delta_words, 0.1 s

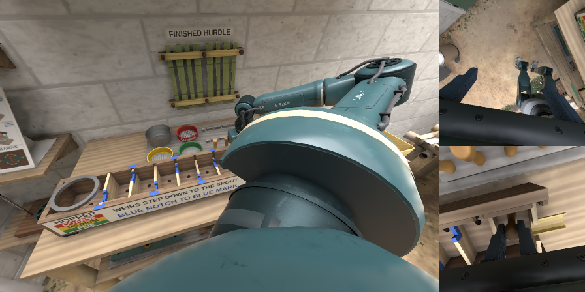R 92 449 451, 3 100 0, 96 -3 29, 20. L -435 76 -191, -1 100 0, 51 0 86, 110. Base. Head -59 42. Camera 542, 0 67 75, 100 0 0

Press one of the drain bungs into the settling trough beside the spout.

R right 1 down 19 tipaway 0 close 20 L away 3 tipaway 0 B500500500
